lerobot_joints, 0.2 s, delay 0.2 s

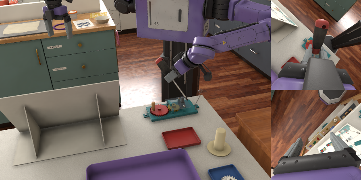R joints 159 -16 -36 106 50 -80 -19, 441 -387 325, 0 0 -100, 0 100 0, 94. L joints 94 61 81 111 -30 -78 -46, 427 123 196, -22 -62 -75, -95 30 3, 27. Torso joints 768. Base. Camera 1338 429 730, -76 -39 -52, -43 90 -6
{"right_j1.pos": 158.7, "right_j2.pos": -15.9, "right_j3.pos": -35.9, "right_j4.pos": 106.1, "right_j5.pos": 49.7, "right_j6.pos": -79.6, "right_j7.pos": -19.4, "right_grip.pos": 100, "left_j1.pos": 93.9, "left_j2.pos": 61.2, "left_j3.pos": 80.7, "left_j4.pos": 111.0, "left_j5.pos": -30.0, "left_j6.pos": -77.8, "left_j7.pos": -45.6, "left_grip.pos": 28, "t1.pos": 767.5, "forward.pos": 0.0, "left.pos": 0.0, "turn_left.pos": 0.0}

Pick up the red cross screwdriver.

{"right_j1.pos": 158.7, "right_j2.pos": -15.9, "right_j3.pos": -35.9, "right_j4.pos": 106.1, "right_j5.pos": 49.7, "right_j6.pos": -79.5, "right_j7.pos": -19.5, "right_grip.pos": 100, "left_j1.pos": 93.2, "left_j2.pos": 61.5, "left_j3.pos": 81.5, "left_j4.pos": 110.8, "left_j5.pos": -28.4, "left_j6.pos": -79.1, "left_j7.pos": -49.7, "left_grip.pos": 0, "t1.pos": 767.6, "forward.pos": 0.0, "left.pos": 0.0, "turn_left.pos": 0.0}
